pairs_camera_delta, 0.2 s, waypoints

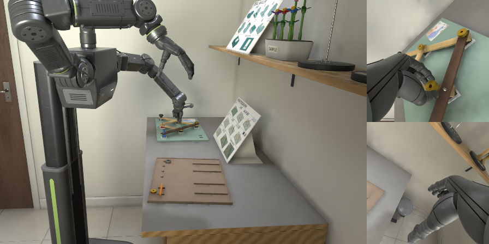R -27 -147 895, -3 95 30, 99 6 -8, 81, tips 13 -10 103, 18 89 104, 3 90 105, -11 90 102, -24 88 86. L -24 -2 1888, 0 95 31, 12 31 -94, 17, tips 13 -23 104, 19 -53 106, 5 -54 105, -9 -36 47, -19 -35 42. Base. Camera 657, 3 -95 -30

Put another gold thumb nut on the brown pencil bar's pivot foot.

R: position x=+0 y=+0 z=+0 rotation rx=+0.0 ry=+0.0 rz=+0.1 | L: position x=-1 y=+12 z=+5 rotation rx=-0.1 ry=+0.0 rz=+0.0 grip=-15 thumb thumb_x=+1 thumb_y=-14 thumb_z=-4 index index_x=-1 index_y=+7 index_z=-2 middle middle_x=+0 middle_y=+6 middle_z=-2 ring ring_x=+0 ring_y=+0 ring_z=+0 little little_x=+0 little_y=+0 little_z=+0 | base forward=+0 left=+0 turn_left=+0.0
